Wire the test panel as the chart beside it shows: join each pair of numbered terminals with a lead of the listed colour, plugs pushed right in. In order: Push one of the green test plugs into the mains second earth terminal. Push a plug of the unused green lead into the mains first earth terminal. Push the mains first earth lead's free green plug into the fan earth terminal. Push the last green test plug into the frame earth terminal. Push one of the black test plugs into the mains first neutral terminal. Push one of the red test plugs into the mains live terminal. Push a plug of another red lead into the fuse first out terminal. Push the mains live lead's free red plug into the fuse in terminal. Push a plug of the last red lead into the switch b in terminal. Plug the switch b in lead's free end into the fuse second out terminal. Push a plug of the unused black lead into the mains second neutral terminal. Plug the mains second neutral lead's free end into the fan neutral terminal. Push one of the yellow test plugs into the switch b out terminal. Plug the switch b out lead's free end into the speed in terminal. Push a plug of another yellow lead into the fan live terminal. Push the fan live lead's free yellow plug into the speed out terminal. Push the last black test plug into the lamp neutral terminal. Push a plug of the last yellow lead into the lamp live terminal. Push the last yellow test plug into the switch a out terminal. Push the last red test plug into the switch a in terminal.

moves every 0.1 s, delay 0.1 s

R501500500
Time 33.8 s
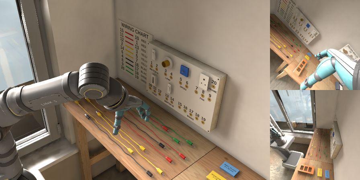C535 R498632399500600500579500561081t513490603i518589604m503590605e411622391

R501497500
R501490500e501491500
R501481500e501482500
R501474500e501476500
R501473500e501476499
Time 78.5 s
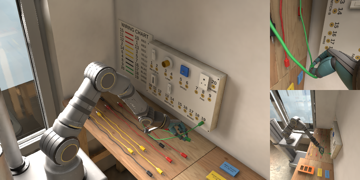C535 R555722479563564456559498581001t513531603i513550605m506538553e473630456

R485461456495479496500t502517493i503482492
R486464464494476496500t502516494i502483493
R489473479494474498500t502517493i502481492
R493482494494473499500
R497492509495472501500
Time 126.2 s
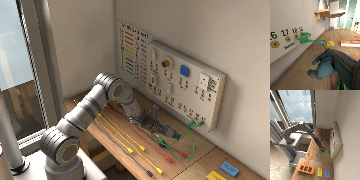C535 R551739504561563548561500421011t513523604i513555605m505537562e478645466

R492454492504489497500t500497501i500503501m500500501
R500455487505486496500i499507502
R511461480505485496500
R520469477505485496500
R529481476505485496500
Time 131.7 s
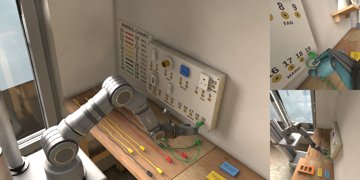C535 R567723499542544579588499453009t512525604i512555606m505537562e487640450

hold
R498499498500500501500t500499500i499505500
R493497495500501501500
R486494493499505502500
R480493492497508502500i500504500
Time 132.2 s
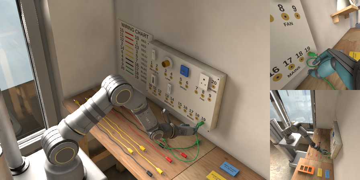C535 R565723498542545579588500452010t512524604i512556605m505537562e487639450

R473494495496512503500i500502500
R469498500495514504500i500498500
R470504505495516504500i500497500
R474510508495516504500i500497500
R480515509495516504500
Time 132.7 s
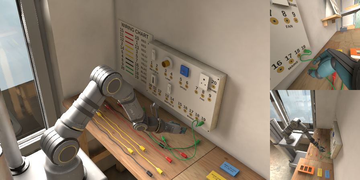C535 R554722497554551567578501437011t512524604i512557605m505537562e478633455

R486516508495514504500
R492512505496511503500
R496508503498507502500
hold
R500501500500501501500
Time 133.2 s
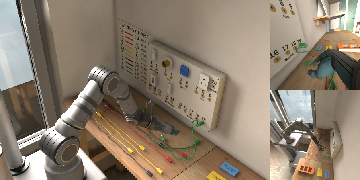C535 R548728499563558552564500423010t512524604i513556605m505537562e475637462

hold
hold
hold
hold
hold
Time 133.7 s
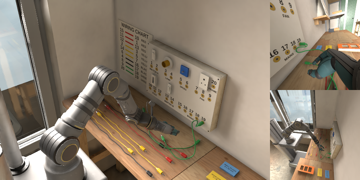C535 R548728499563559551563500422010t512524604i513556605m505537562e475637462

R502499499
hold
hold
R500500500
R500500500
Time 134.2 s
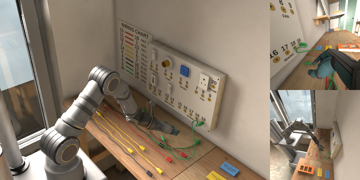C535 R548728499563559551563500422010t512524604i513556605m505537562e475637462

R501501500
R504508500
R508517500500499500500
R516525498500497500500
R524527497500496500500
R532523492500496500500
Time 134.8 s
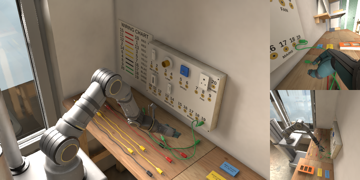C535 R551733500562559552564500423010t512524604i513556605m505537562e478641464

R536517490500496500500
R538511488500496500500
R537508488500496500500
R530509494
R522510499
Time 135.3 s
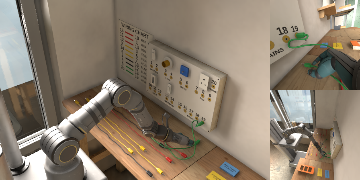C535 R565741496559559555568500427010t512524604i513556605m505537562e486651462

R513510503
R508509504
R504507503
R502505502
hold
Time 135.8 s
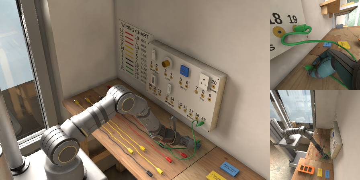C535 R574746496558559556569500428010t512524604i513556605m505537562e489658462

Rt500499500
hold
Ri500499500
Rt499499500
Rt499504500i500495500
hold
Ri500495500
Rt500505500i501494500
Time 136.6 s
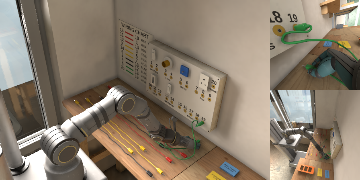C535 R574746496558559556569500428006t513526605i513552605m505537562e489658462

Ri501495500
Rt499505500i501494500
Rt500507498i501492497
Rt500514495i502485494m500500497
Rt501520491i503480490
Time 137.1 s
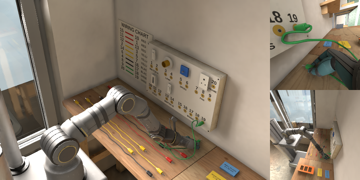C535 R574746496558559556569500428002t514528605i513548606m505537562e489658462

Ri504481491
R500499499t501522491i503480491m500500497
R499495498t501521492
R493491497t500515495i502485494m500500497
R484487497t501510497i501490496
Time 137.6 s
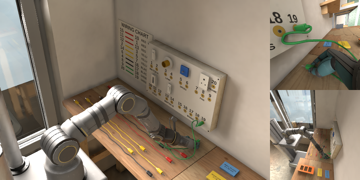C535 R573746496558559556569500428000t513530604i515548606m505537557e489658462

R473486499500501500500m500500498
R464486501500503501500m500500498
R460483506499504501500t503512496i502487495m500500498
R461476511499504501500t503514495i502485494m500500498
R467468513499504501500t503516494i502483493m500501498
